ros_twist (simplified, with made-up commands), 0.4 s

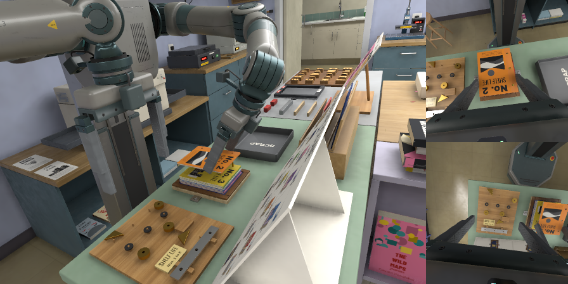R 504 -370 186, 0 0 -100, 0 100 0, 128. L 530 -132 91, -50 -2 -87, -4 100 1, 107. Camera 891 -651 431, -53 73 -42, 83 54 -11

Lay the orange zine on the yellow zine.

right_twist: {linear: {x: 0.000, y: 0.000, z: 0.000}, angular: {x: 0.00, y: 0.00, z: 0.00}}
right_gripper: {position: 0.128}
left_twist: {linear: {x: -0.004, y: 0.000, z: -0.028}, angular: {x: -0.02, y: 0.01, z: 0.02}}
left_gripper: {position: 0.097}
